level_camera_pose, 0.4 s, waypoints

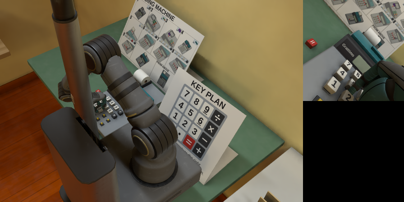R -197 1051 891, 3 100 1, 80 -3 61, 8, tips 13 26 104, 13 54 106, 6 38 53. Base. Camera 1101, 1 75 66, 100 -1 0
R451763473503600501580497561008t500500500i500500500m500500500 B500500500

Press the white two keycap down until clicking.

R451763473503600501580497560012t500497500i500503500
